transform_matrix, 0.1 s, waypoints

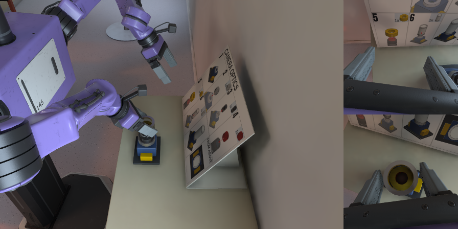R 416 8 134, 49 37 -79, 59 -80 0, 69. L 459 216 195, 53 -4 -85, -8 -100 0, 94. Camera 554 -558 749, -8 71 -70, 99 13 3
right matrix: 0.635 0.594 0.495 0.416 0.465 -0.805 0.368 0.008 0.617 -0.004 -0.787 0.134; gripper: 0.069
left matrix: 0.843 -0.077 0.532 0.459 -0.067 -0.997 -0.037 0.216 0.533 -0.004 -0.846 0.195; gripper: 0.094

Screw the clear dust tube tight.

right matrix: 0.741 0.590 0.319 0.415 0.541 -0.807 0.236 0.007 0.397 -0.002 -0.918 0.132
left matrix: 0.843 -0.082 0.532 0.459 -0.072 -0.997 -0.040 0.215 0.533 -0.005 -0.846 0.194
